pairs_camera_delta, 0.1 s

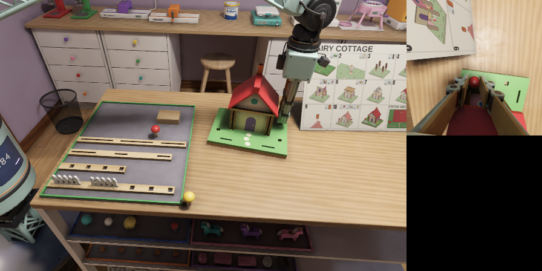R 283 -76 875, -2 75 66, -25 63 -73, 28. Camera 578, 2 -75 -66

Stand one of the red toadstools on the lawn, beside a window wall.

position x=+0 y=+1 z=+1 rotation rx=+0.0 ry=+0.0 rz=+0.0 grip=+14
